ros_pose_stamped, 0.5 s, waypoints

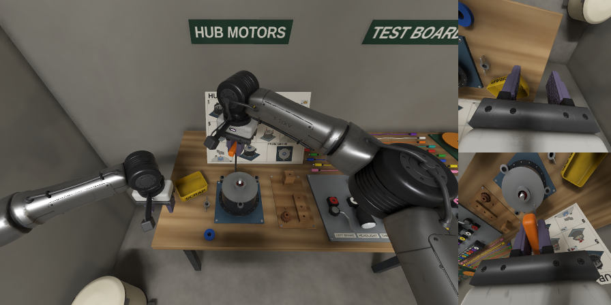R 614 -20 245, 0 0 -100, 44 90 0, 15. L 512 208 96, 0 0 -100, 1 100 0, 48. Base. Head 0 46. Camera 241 0 611, 70 0 -72, 0 -100 0
right_pose: {position: {x: 0.6144, y: -0.0202, z: 0.2450}, orientation: {x: -0.226, y: -0.974, z: 0.000, w: 0.000}}
right_gripper: {position: 0.0152}
left_pose: {position: {x: 0.5123, y: 0.2077, z: 0.0962}, orientation: {x: -0.003, y: -1.000, z: 0.000, w: 0.001}}
left_gripper: {position: 0.0483}
base: {forward: 0.0000, left: 0.0000, turn_left: 0.000}
head: {pan: 0.000, tilt: 0.800}

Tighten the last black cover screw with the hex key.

right_pose: {position: {x: 0.6136, y: -0.0888, z: 0.2333}, orientation: {x: 0.201, y: -0.980, z: 0.000, w: 0.002}}
right_gripper: {position: 0.0004}
left_pose: {position: {x: 0.4688, y: 0.0972, z: 0.0745}, orientation: {x: -0.004, y: -1.000, z: 0.000, w: 0.001}}
